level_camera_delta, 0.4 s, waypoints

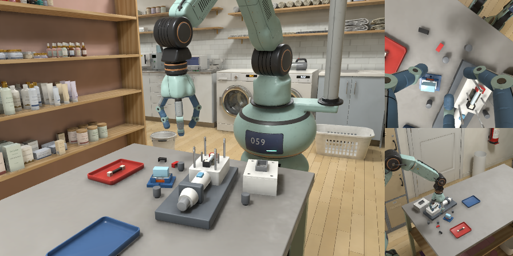R -38 206 795, 3 99 13, 89 3 -46, 59, tips 0 -45 147, 29 17 147, -29 17 147. Base. Camera 1145, -1 26 97, 100 3 0

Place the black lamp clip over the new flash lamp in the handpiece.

R481517520498512503482t500510499i492496499m505496499 B500500500
